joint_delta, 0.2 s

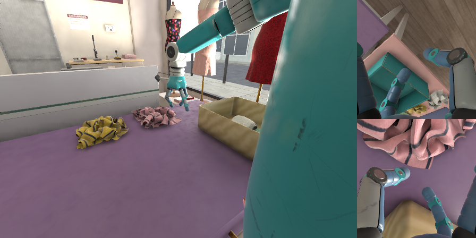R joints 62 74 -86 53 108 -65 109, 479 -626 886, 3 -1 -100, -52 -86 -1, 28, tips 0 -21 123, 96 0 108, 0 20 123, -96 0 108. L joints 68 77 -38 144 111 -101 65, 267 266 1102, 1 1 -100, -94 33 -1, 30, tips 0 22 123, 95 0 110, 0 -21 123, -93 0 111. Torso joints 490. Base. Head -58 25. Camera 125 -78 1116, 48 -77 -42, -85 -53 0

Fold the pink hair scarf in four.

R495482499470500506574501t500500500i500500500m500500500r500500500 L500500500500500500500501i501500498m500500500r497500497 B500500500 E500500
